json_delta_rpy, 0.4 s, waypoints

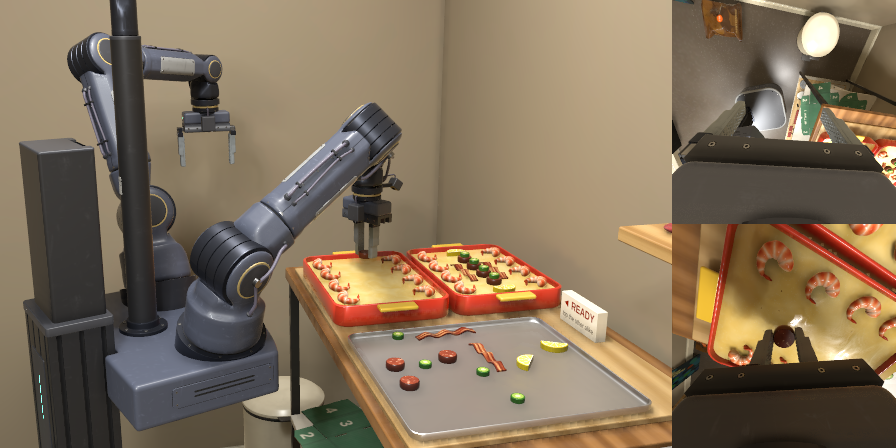R 512 36 96, 0 0 -100, 18 -98 0, 31. L 311 433 265, 0 0 -100, 96 -27 0, 110. Base. Camera -488 -1331 601, 54 80 -25, 83 -56 0

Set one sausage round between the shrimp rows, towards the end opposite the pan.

{"right": {"position": {"x": -0.7, "y": 19.3, "z": -30.5}, "rotation": {"roll": 0.3, "pitch": -0.2, "yaw": 0.0}, "grip": 0.26}, "left": {"position": {"x": 0.0, "y": -0.2, "z": 0.0}}, "base": {"forward": -0.1, "left": 0.2, "turn_left": 0.0}}
